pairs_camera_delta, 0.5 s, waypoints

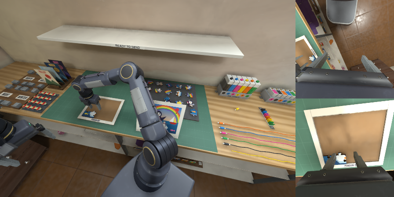R -368 63 766, -1 66 75, 98 15 -13, 56. L -425 188 411, 0 66 75, -60 60 -53, 110. Base. Head -53 49. Camera 674, 0 -66 -75

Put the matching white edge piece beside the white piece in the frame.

R: position x=+168 y=-90 z=+70 rotation rx=-0.1 ry=+1.5 rz=+1.4 | L: position x=+1 y=+0 z=+0 rotation rx=+0.0 ry=+0.0 rz=+0.0 | base forward=+0 left=+0 turn_left=+0.0
